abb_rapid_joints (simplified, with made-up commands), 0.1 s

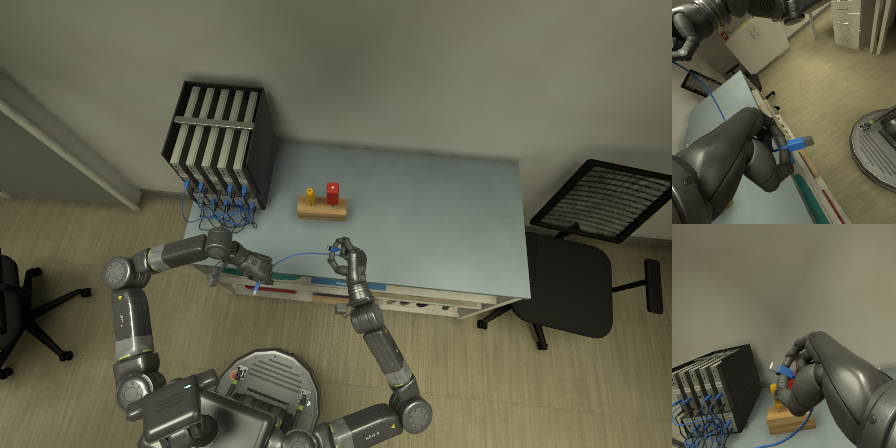R joints 77 55 -45 112 56 -33 78, 583 -136 360, 39 83 -39, 84 -16 51, 3, tips 17 33 106, 19 58 108, 6 45 63, -10 43 56, -22 42 51. L joints 103 38 -76 98 117 -74 -22, 445 56 202, -14 -1 -99, -7 100 0, 0, tips 18 -36 106, 20 -51 107, 6 -45 63, -10 -42 56, -22 -42 51. Torso joints 194. Base. Camera 294 -242 1354, 34 11 -93, 33 -95 1
T_ROB_R: MoveAbsJ [76.6,55.2,-45.2,112.4,55.7,-33.3,77.8], v10, fine, tool0;
T_ROB_R: g_MoveTo 3.1;
T_ROB_R: Set_thumb [17.3,33.3,106.4];
T_ROB_R: Set_index [18.8,58.1,108.2];
T_ROB_R: Set_middle [6.5,44.7,62.7];
T_ROB_R: Set_ring [-10.3,43.2,55.5];
T_ROB_R: Set_little [-22.2,42.3,50.9];
T_ROB_L: MoveAbsJ [102.6,38.3,-76.4,98.5,117.3,-74.3,-22.1], v10, fine, tool0;
T_ROB_L: g_MoveTo 0.0;
T_ROB_L: Set_thumb [17.7,-36.0,105.6];
T_ROB_L: Set_index [19.7,-50.6,107.3];
T_ROB_L: Set_middle [6.5,-44.9,62.6];
T_ROB_L: Set_ring [-10.0,-42.0,56.2];
T_ROB_L: Set_little [-21.8,-41.6,51.0];
Set_torso [194.5];
Set_base [0.0,0.0,0.0];

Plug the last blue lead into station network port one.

T_ROB_R: MoveAbsJ [76.6,55.3,-45.2,112.6,55.7,-33.3,77.9], v30, fine, tool0;
T_ROB_R: g_MoveTo 0.1;
T_ROB_R: Set_thumb [17.3,37.4,104.3];
T_ROB_R: Set_index [19.7,52.0,105.1];
T_ROB_R: Set_middle [6.5,44.8,62.6];
T_ROB_R: Set_ring [-10.2,43.2,56.0];
T_ROB_R: Set_little [-21.8,42.3,51.0];
T_ROB_L: MoveAbsJ [102.6,38.4,-76.4,98.6,117.3,-74.3,-22.0], v20, fine, tool0;
T_ROB_L: Set_thumb [18.8,-47.8,99.7];
T_ROB_L: Set_index [21.4,-39.8,100.1];
T_ROB_L: Set_middle [6.5,-44.7,62.7];
T_ROB_L: Set_ring [-10.2,-42.2,56.0];
T_ROB_L: Set_little [-21.4,-41.5,51.1];
